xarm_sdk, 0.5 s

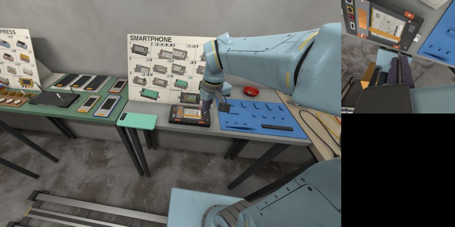R 382 115 100, 1 0 -100, 54 -84 1, 7. Base. Head 8 46. Camera 19 196 426, 69 10 -72, 14 -99 0
arm.set_servo_cartesian([381.8, 115.3, 99.7, 179.7, -0.5, 32.4])
arm.set_gripper_position(82)
base.move(0.0, 0.0, 0.0)
head.move(8.1, 46.0)

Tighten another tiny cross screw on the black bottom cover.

arm.set_servo_cartesian([385.8, 115.1, 94.7, 179.8, -0.7, -24.1])
arm.set_gripper_position(6)
base.move(0.0, -0.1, 0.0)
